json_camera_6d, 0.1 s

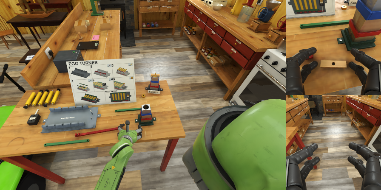R 545 59 770, -5 -38 92, 100 -4 4, 69, tips 18 -43 146, 18 43 146, -18 43 146, -18 -42 146. L -69 198 780, 6 -12 99, 100 6 -5, 77, tips 18 46 146, 18 -47 147, -18 -46 146, -18 46 146. Base. Camera 733, 0 -68 -73
{"right": {"position": [0.545, 0.059, 0.770], "rotation": [-0.022, -0.925, -0.380, 0.998, -0.040, 0.041], "gripper": 0.069, "thumb": [0.018, -0.043, 0.146], "index": [0.018, 0.043, 0.146], "middle": [-0.018, 0.043, 0.146], "ring": [-0.018, -0.042, 0.146]}, "left": {"position": [-0.069, 0.198, 0.780], "rotation": [0.054, -0.991, -0.121, 0.997, 0.061, -0.053], "gripper": 0.077, "thumb": [0.018, 0.046, 0.146], "index": [0.018, -0.047, 0.147], "middle": [-0.018, -0.046, 0.146], "ring": [-0.018, 0.046, 0.146]}, "base": [0.000, 0.000, 0.000]}

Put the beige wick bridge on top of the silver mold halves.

{"right": {"position": [0.545, 0.059, 0.770], "rotation": [-0.022, -0.924, -0.381, 0.998, -0.040, 0.041], "gripper": 0.069, "thumb": [0.018, -0.043, 0.146], "index": [0.018, 0.043, 0.146], "middle": [-0.018, 0.043, 0.146], "ring": [-0.018, -0.043, 0.146]}, "left": {"position": [-0.069, 0.197, 0.780], "rotation": [0.054, -0.991, -0.123, 0.997, 0.061, -0.054], "gripper": 0.074, "thumb": [0.018, 0.043, 0.146], "index": [0.018, -0.045, 0.147], "middle": [-0.018, -0.043, 0.146], "ring": [-0.018, 0.043, 0.146]}, "base": [0.000, 0.000, 0.000]}
